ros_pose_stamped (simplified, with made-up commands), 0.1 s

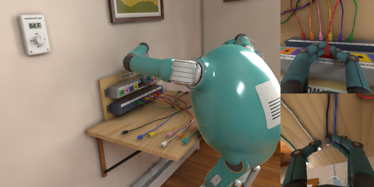R 370 -286 53, 2 -12 -99, 100 2 2, 28, tips 0 -23 145, 12 22 147, -12 22 146. L 603 17 178, 12 -12 -99, -20 97 -14, 9, tips 0 14 145, 12 -10 146, -12 -14 147. Base. Camera -639 984 553, 78 -57 -27, -61 -79 -9
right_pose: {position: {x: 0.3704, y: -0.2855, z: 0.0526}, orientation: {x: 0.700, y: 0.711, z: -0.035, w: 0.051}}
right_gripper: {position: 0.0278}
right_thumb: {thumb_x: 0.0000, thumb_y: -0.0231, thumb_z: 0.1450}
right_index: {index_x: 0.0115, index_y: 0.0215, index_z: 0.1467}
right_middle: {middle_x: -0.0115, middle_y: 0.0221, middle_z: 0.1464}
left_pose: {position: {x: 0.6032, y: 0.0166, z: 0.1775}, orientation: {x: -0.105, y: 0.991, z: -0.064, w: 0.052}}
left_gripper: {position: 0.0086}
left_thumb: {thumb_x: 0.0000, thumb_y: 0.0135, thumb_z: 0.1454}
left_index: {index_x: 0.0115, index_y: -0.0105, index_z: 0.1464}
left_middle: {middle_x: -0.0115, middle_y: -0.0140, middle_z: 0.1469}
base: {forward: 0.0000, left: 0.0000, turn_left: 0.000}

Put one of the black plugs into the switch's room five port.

right_pose: {position: {x: 0.3664, y: -0.2653, z: 0.0326}, orientation: {x: 0.703, y: 0.709, z: -0.034, w: 0.050}}
right_gripper: {position: 0.0224}
right_thumb: {thumb_x: 0.0000, thumb_y: -0.0201, thumb_z: 0.1440}
right_index: {index_x: 0.0115, index_y: 0.0185, index_z: 0.1457}
right_middle: {middle_x: -0.0115, middle_y: 0.0191, middle_z: 0.1454}
left_pose: {position: {x: 0.6025, y: 0.0160, z: 0.1775}, orientation: {x: -0.105, y: 0.991, z: -0.064, w: 0.051}}
left_gripper: {position: 0.0000}
left_thumb: {thumb_x: 0.0000, thumb_y: -0.0025, thumb_z: 0.1384}
left_index: {index_x: 0.0115, index_y: 0.0005, index_z: 0.1414}
left_middle: {middle_x: -0.0115, middle_y: -0.0010, middle_z: 0.1419}
